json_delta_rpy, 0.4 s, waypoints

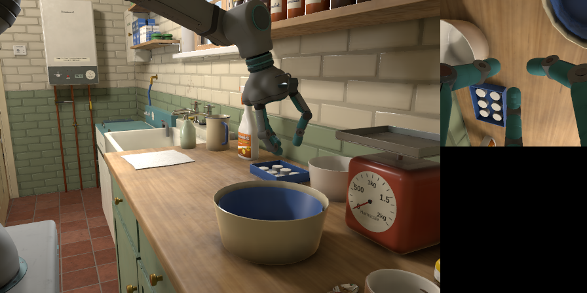R 655 53 162, 30 -6 -95, -82 50 -29, 40, tips 0 -30 179, 26 15 178, -26 15 178. Camera 184 -641 336, 40 89 -21, 91 -41 -1

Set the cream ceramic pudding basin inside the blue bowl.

{"arm": {"position": {"x": 103.3, "y": 43.3, "z": -37.7}, "rotation": {"roll": -10.2, "pitch": -6.6, "yaw": 14.6}, "grip": 0.24, "thumb": {"thumb_x": 0.0, "thumb_y": -1.6, "thumb_z": 0.7}, "index": {"index_x": 1.6, "index_y": 1.1, "index_z": 1.0}, "middle": {"middle_x": -1.7, "middle_y": 0.9, "middle_z": 0.9}}}
